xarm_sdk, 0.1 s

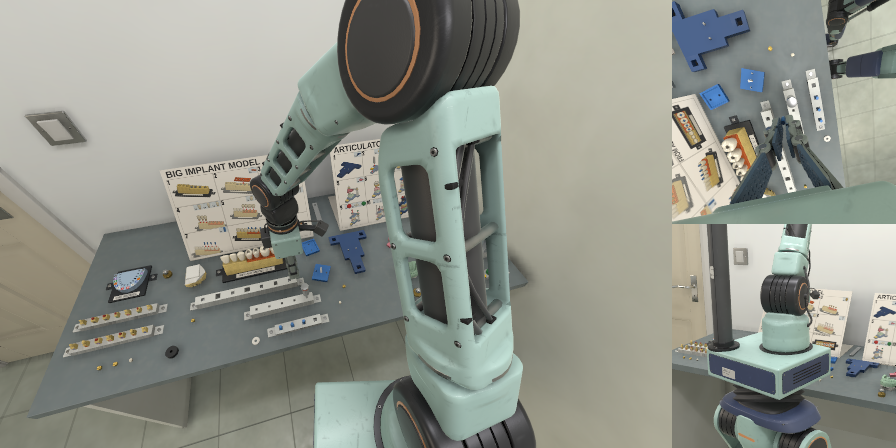R 376 234 147, 0 0 -100, -97 -23 0, 7. Base. Camera -1 133 742, 67 -2 -74, -3 -100 0
arm.set_servo_cartesian([375.7, 234.2, 147.3, 179.7, 0.1, -76.4])
arm.set_gripper_position(45)
base.move(0.0, 0.0, 0.0)

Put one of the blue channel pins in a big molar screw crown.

arm.set_servo_cartesian([419.8, 261.8, 151.4, 180.1, 0.2, -76.5])
arm.set_gripper_position(3)
base.move(0.0, 0.1, 0.0)
